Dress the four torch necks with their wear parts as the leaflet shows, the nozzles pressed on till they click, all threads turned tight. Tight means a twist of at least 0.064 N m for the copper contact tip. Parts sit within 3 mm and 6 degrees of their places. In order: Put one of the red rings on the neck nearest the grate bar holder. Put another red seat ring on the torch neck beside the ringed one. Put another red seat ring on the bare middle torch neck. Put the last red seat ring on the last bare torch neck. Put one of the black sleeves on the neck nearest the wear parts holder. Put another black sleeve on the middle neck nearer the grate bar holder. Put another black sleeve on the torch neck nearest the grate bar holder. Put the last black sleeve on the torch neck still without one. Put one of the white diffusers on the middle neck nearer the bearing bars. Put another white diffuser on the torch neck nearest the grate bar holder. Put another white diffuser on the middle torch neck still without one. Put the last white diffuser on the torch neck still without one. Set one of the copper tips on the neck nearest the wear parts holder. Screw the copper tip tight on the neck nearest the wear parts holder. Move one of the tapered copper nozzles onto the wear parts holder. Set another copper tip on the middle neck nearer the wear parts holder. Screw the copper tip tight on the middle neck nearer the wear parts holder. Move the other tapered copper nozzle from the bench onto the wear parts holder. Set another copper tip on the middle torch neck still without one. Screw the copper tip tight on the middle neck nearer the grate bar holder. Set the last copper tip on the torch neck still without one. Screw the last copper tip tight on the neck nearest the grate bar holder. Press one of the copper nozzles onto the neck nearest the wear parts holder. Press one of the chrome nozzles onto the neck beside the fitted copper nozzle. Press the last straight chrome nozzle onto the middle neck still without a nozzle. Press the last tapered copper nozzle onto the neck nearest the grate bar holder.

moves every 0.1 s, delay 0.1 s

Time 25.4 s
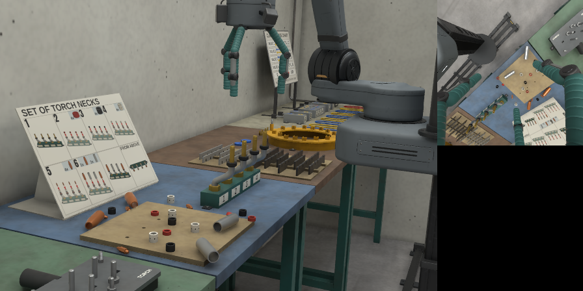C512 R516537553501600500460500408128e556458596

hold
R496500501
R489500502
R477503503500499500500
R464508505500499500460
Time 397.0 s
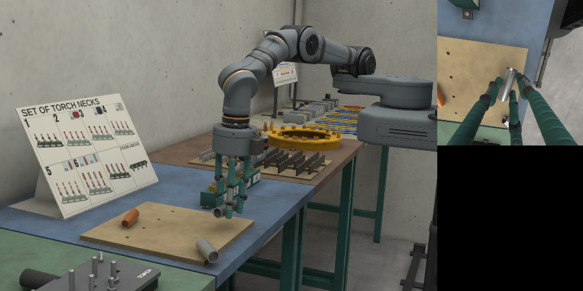C512 R510607575497600503590501543039e548511614

R499473504508514509500
R499473505508515510500
R500473505508515510500e511492489
R500473505508514511500
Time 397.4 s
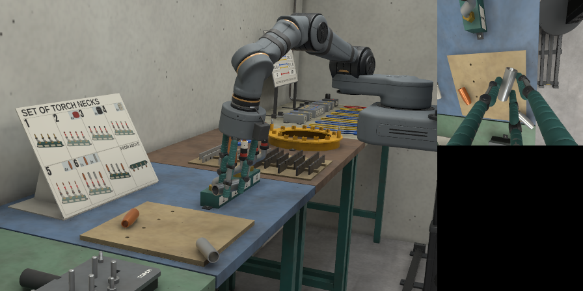C512 R510595577486598516597509524039e553505610

R500473506507514511500
R501474507506514512500
R501474510506514512500
R502475511506513513500
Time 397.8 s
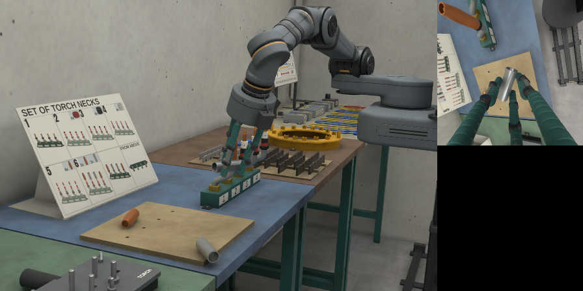C512 R510583579476592530597524505039e558501606

R502476513505513513500
R503477515505513513500
R503478517505513514500
R504480518504512515500
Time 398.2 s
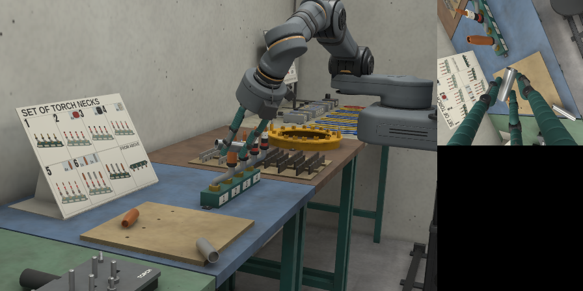C512 R511573585466584542590542489039e562496605

R504481520504512515500
R505483523504511515500
R505486523503511515500
R506488524503511515500e511502507
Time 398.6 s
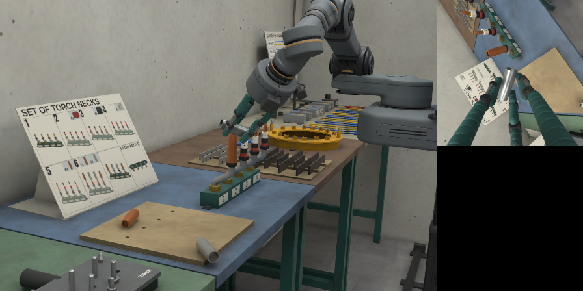C512 R513564594457572553576562478039e568494606

R506490525503510516500
R507492526502509516500
R507494526502508516500
R507495526502508517500
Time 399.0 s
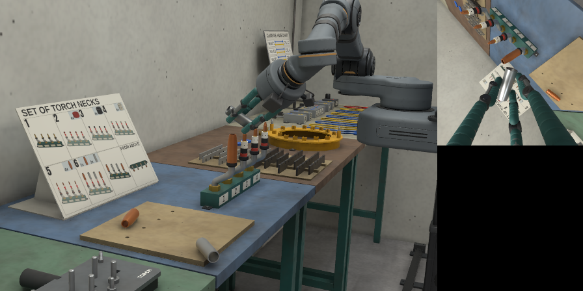C512 R516560604449559563555578470039e573494609

R506496525501508517500
R506497525501507517500
R507498526501507517500
R508498526501506517500
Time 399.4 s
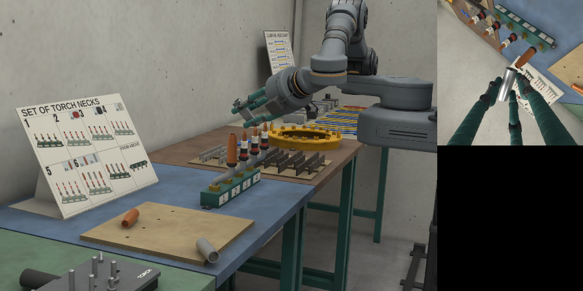C512 R519558616443543570529590468039e577496612

R506498526501505517500
R505500526500505518500
R502502526500504518500
R499504525500504518500e498513499
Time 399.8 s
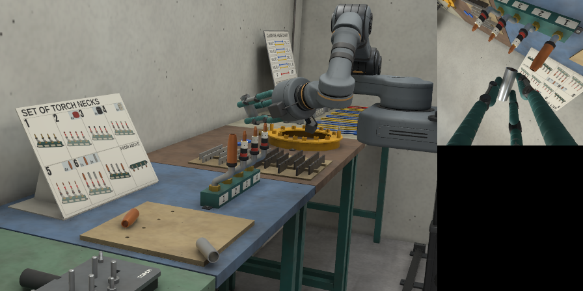C512 R522558627439526575501595467039e581500614

R496507523500503518500e493514495
R494510521500502517500
R493510517500501514500
R493508513499501511500
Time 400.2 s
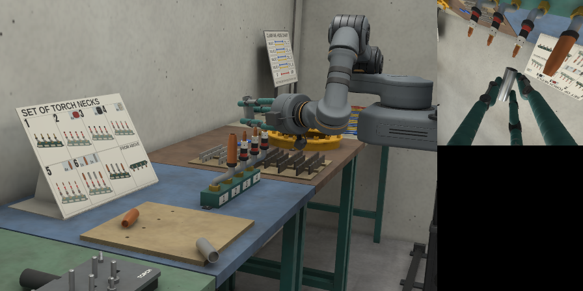C512 R520560638438508578474591469039e579507613

R495505508499500508500
R497503504500500505500
R499501502
hold
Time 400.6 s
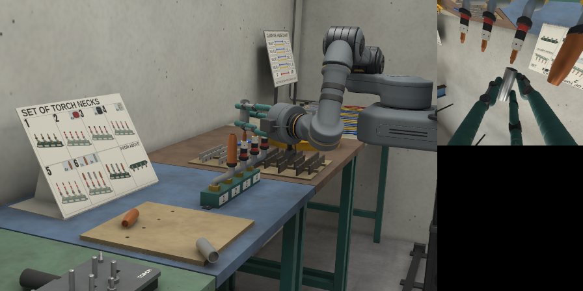C512 R518563642438501578462587469039e576513613

R500500500
hold
hold
hold
R501504501500500501500
